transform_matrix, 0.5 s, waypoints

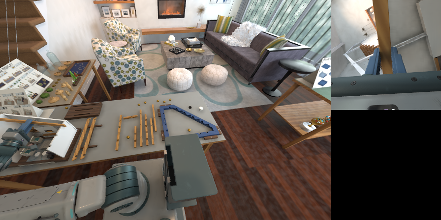R 652 -389 209, 0 -100 0, 37 0 -93, 19. Base. Head -97 49. Camera -86 72 741, -8 -66 -75, -99 12 0
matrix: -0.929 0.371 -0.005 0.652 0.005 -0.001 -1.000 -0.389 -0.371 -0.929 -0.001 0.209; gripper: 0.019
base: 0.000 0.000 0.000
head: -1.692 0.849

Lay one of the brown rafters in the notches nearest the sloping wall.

matrix: -0.931 0.366 -0.009 0.652 0.009 -0.002 -1.000 -0.385 -0.366 -0.931 -0.001 0.206; gripper: 0.000
head: -1.691 0.849
